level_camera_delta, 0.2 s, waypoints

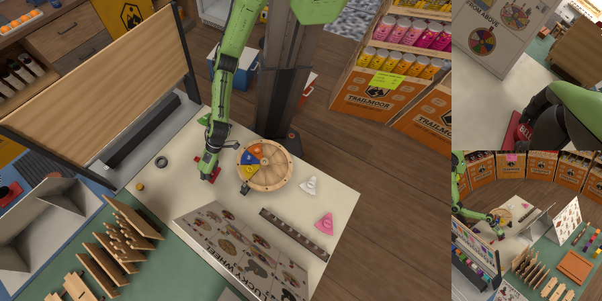R -115 826 319, 0 100 0, -58 0 -82, 23, tips 15 28 124, 24 65 125, 7 65 125, -10 40 64. Base. Camera 849, -6 89 46, 100 6 0

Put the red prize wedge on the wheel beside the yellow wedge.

R503487501499500500485t501515496i499493498m499493498r500500497 B500500500
